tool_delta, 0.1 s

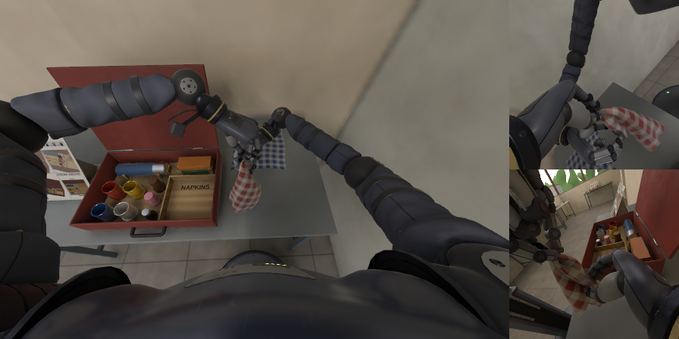R -33 502 312, -12 54 -83, -99 0 14, 21, tips 16 27 125, 24 64 126, 6 61 126, -10 40 66, -21 39 59. L -18 394 291, 16 98 -6, -94 17 30, 0, tips 15 -36 125, 25 -48 125, 6 -49 125, -10 -43 56, -22 -42 51. Base. Head -3 58. Camera 727, 0 85 53, 100 0 0

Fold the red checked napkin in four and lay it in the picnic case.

R500500500500500500489t499506500i500494500m500494500r500500500l500500499 L500500500t505461481i494515492m499516490r500500500l500500500 B500500500 E500499
